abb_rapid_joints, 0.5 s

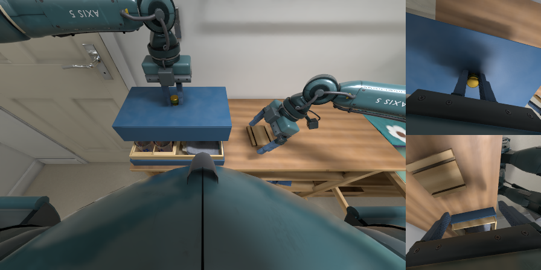R joints 95 66 -107 121 -77 59 138, 377 -190 90, -1 42 -91, -100 -1 1, 110. L joints 109 29 -100 101 -74 87 -109, 435 85 202, 1 0 -100, 0 -100 0, 25. Torso joints 376. Base. Head 0 54. Camera 103 0 474, 59 0 -81, 0 -100 0
T_ROB_R: MoveAbsJ [95.3,66.4,-106.8,120.7,-77.1,59.3,137.6], vmax, fine, tool0;
T_ROB_R: g_MoveTo 109.9;
T_ROB_L: MoveAbsJ [109.4,28.8,-99.6,101.5,-73.8,86.8,-108.9], vmax, fine, tool0;
T_ROB_L: g_MoveTo 25.1;
Set_torso [376.2];
Set_base [0.0,0.0,0.0];
Set_head [-0.1,54.0];

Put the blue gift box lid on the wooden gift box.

T_ROB_L: MoveAbsJ [109.6,31.3,-99.3,109.8,-74.2,85.7,-103.3], vmax, fine, tool0;
T_ROB_L: g_MoveTo 0.2;
Set_base [0.0,-0.1,0.0];
